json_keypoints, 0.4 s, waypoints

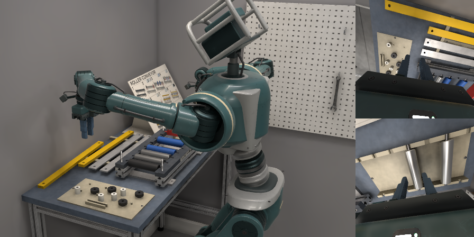R 335 -541 878, 0 0 -100, -1 -100 0, 38. L 538 127 987, 0 1 -100, -1 -100 -1, 26. Base. Camera -354 1345 1586, 37 -86 -34, -92 -40 1
{"right": {"points": [335.7, -540.4, 998.5, 335.4, -511.6, 878.4, 335.0, -569.5, 878.5]}, "left": {"points": [538.0, 126.3, 1106.5, 538.2, 104.0, 986.3, 538.6, 150.3, 986.7]}, "base": [0.0, 0.0, 0.000]}

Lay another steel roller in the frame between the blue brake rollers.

{"right": {"points": [335.6, -539.3, 944.2, 335.2, -510.9, 824.0, 334.8, -568.8, 824.3]}, "left": {"points": [538.1, 126.3, 1106.7, 538.1, 103.9, 986.6, 538.6, 150.3, 986.9]}, "base": [0.0, -0.2, 0.000]}
